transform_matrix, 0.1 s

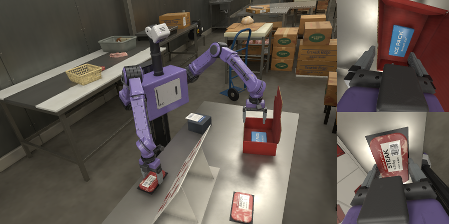R 448 -387 31, 0 0 -100, -93 -36 0, 80. L 590 235 133, 0 0 -100, 82 57 0, 94. Base. Camera 1238 -783 883, -72 49 -49, 62 78 -12
right matrix: 0.363 -0.932 0.000 0.448 -0.932 -0.363 0.001 -0.387 -0.001 -0.001 -1.000 0.031; gripper: 0.080
left matrix: -0.569 0.822 0.001 0.590 0.822 0.569 0.001 0.235 0.000 0.002 -1.000 0.133; gripper: 0.094
base: 0.000 0.000 0.000

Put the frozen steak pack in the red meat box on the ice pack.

right matrix: 0.363 -0.932 0.001 0.448 -0.932 -0.363 0.000 -0.387 0.000 -0.001 -1.000 0.084; gripper: 0.075
left matrix: -0.569 0.823 0.003 0.590 0.823 0.569 0.000 0.236 -0.001 0.003 -1.000 0.133
